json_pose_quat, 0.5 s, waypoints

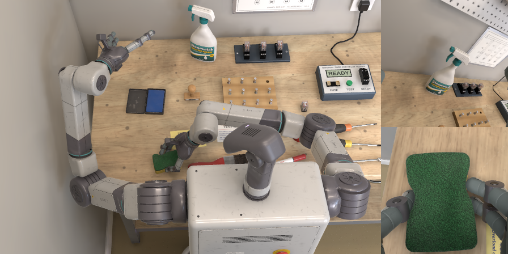R 325 248 24, -6 58 -81, 99 16 5, 49, tips 0 -36 146, 12 30 147, -12 31 147. L 584 337 387, 87 -43 -22, -31 -84 45, 126, tips 0 75 145, 12 -74 147, -12 -74 147. Camera -431 167 1553, 50 0 -87, -3 -100 -1
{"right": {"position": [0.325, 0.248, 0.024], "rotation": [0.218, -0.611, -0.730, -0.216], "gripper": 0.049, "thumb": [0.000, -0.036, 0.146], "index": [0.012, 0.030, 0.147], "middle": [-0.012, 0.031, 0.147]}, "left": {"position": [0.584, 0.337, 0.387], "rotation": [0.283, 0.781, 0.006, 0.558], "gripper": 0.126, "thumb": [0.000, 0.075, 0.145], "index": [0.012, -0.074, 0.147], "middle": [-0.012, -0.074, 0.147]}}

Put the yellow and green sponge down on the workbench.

{"right": {"position": [0.320, 0.288, 0.024], "rotation": [0.217, -0.611, -0.730, -0.215], "gripper": 0.034, "thumb": [0.000, -0.032, 0.145], "index": [0.012, 0.027, 0.146], "middle": [-0.012, 0.028, 0.147]}, "left": {"position": [0.584, 0.338, 0.386], "rotation": [0.283, 0.782, 0.003, 0.555]}}
